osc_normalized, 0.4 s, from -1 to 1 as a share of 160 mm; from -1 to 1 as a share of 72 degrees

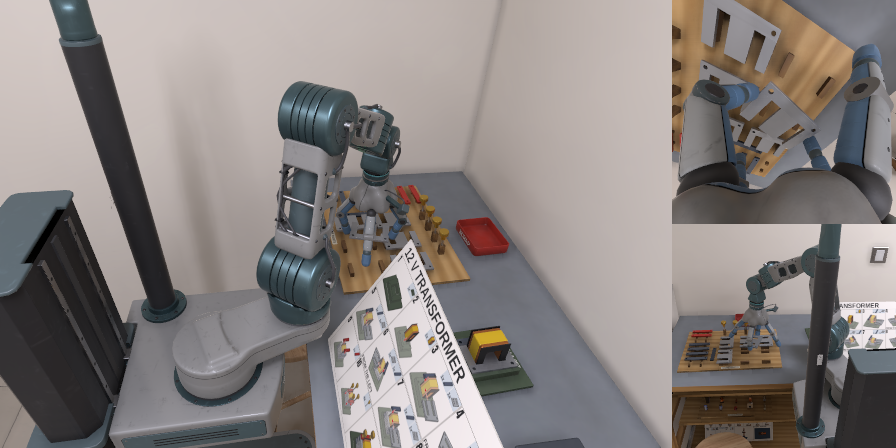R 411 333 96, 0 8 -100, -96 28 2, 92, tips 0 -55 157, 110 0 150, 0 55 158, -104 0 153. Base. Camera 183 -508 764, 13 79 -60, 99 -15 2

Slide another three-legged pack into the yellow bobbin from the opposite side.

[0.227, -0.372, 0.124, -0.030, 0.030, -0.488, 0.04, 0.000, 0.000, 0.000, -0.035, 0.000, 0.022, 0.000, 0.000, 0.000, 0.013, 0.000, 0.003, 0.000, 0.000, 0.000]
